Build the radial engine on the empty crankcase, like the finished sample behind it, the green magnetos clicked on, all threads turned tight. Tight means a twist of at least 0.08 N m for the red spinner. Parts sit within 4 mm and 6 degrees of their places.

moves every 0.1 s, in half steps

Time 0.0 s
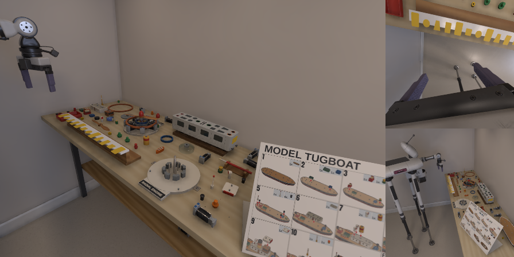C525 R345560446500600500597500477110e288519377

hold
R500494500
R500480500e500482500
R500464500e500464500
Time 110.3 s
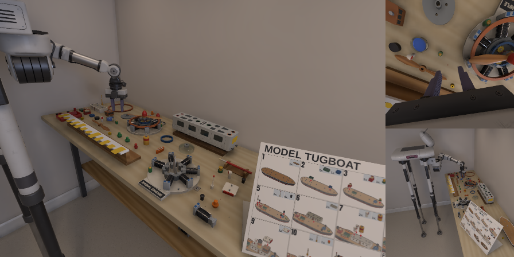C525 R396604516500600500600500507039e317517481

R452550551500480500500
R476560527500490500500
R493552509
R500536500
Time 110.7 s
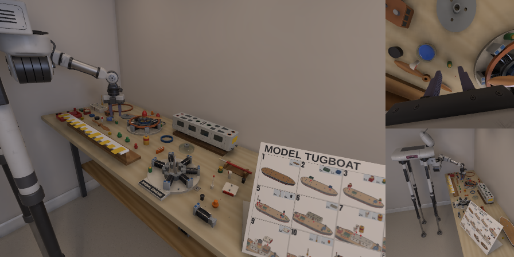C525 R391616520500600499599500514039e316524481

R500522500502500500500
R500512500
hold
hold
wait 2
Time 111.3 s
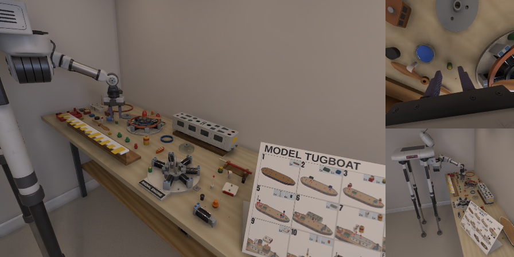C525 R391618520500600500599500514039e316525481

R500514500
R500528500
R502538500
R500538502
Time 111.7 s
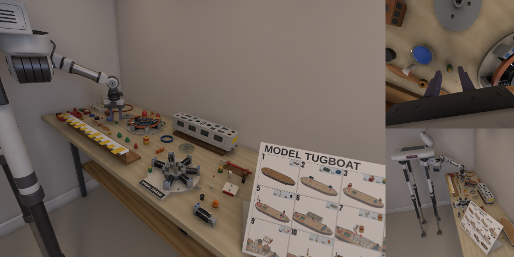C525 R391623521500600500599500514039e317528482

R500528500
R500516500
hold
hold
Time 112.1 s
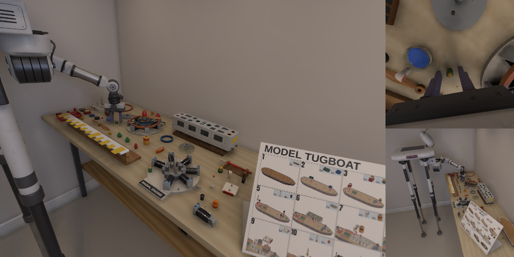C525 R391627521500600500599500514039e317530482

hold
R500500500500498500469
hold
hold
hold
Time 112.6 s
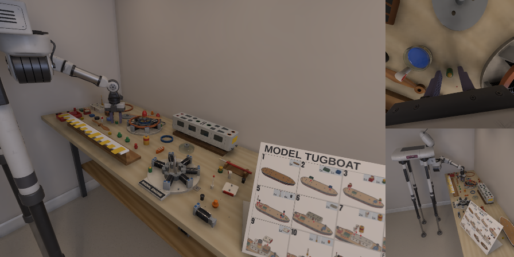C525 R391627521500600500599500514032e317530482

hold
hold
hold
hold
R500492500
